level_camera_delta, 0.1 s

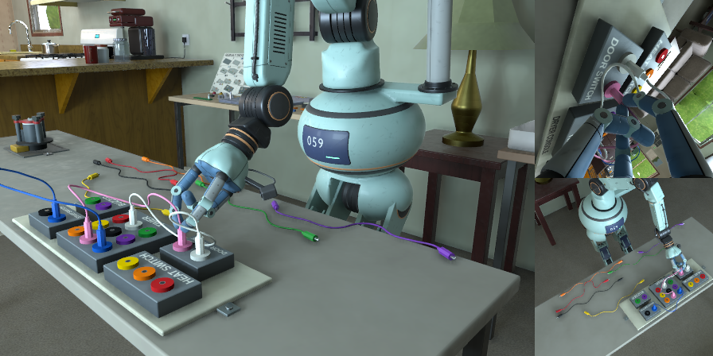R -135 286 708, -52 68 -52, -48 -73 -48, 15, tips 0 29 102, 8 2 144, -9 2 144. Base. Camera 1068, 0 28 96, 100 1 0

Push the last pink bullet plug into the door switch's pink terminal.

R500499500500500500510t500500501i509505499m491505499 B500500500
